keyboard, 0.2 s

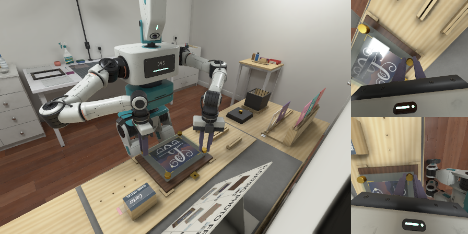R -126 556 585, 0 100 0, -49 0 87, 24. L 153 554 609, 0 100 0, 100 0 -5, 24. Base. Camera 626, 2 53 85, 100 -3 0

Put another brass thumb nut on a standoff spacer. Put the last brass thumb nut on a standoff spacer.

R> a1 q13 z10 L> a1 s2 q13 z15
